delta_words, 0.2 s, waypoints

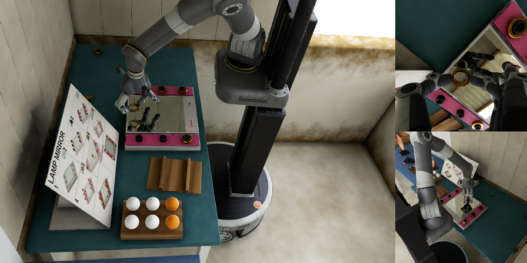R -154 997 1036, -7 100 4, 70 2 71, 35, tips 0 -31 158, 30 99 175, 0 28 160, -30 105 172. Base. Camera 1923, 8 73 68, 99 -11 0

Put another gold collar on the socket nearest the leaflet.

R right 22 down 1 near 52 tipaway 3 tipright 3 close 14t500504498i500500500m500495498r500504497 B501500500
